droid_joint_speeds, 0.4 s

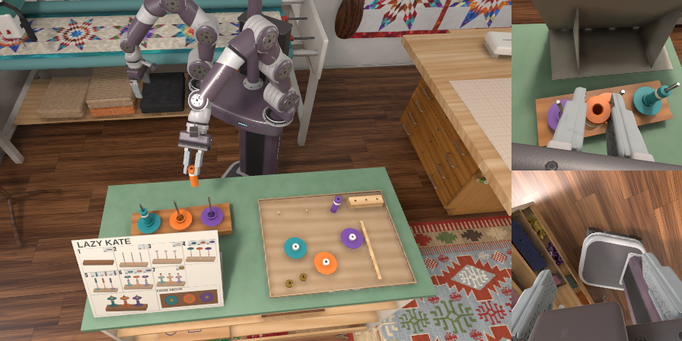R joints 58 -15 43 111 0 42 10, 204 -419 1030, 0 0 -100, -93 -38 0, 94. L joints -22 14 1 114 -65 30 -87, 530 109 1150, 67 22 -71, 32 -95 0, 25. Torso joints 732. Base. Camera 993 588 2021, -53 -28 -80, -50 87 2

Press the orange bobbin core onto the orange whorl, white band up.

[0.00, 0.00, 0.00, 0.00, 0.00, 0.00, 0.00, 0.00, -0.10, 0.15, -0.03, -0.18, 0.09, -0.02, -0.15, 1.00, 0.000, 0.000, 0.000, 0.000]
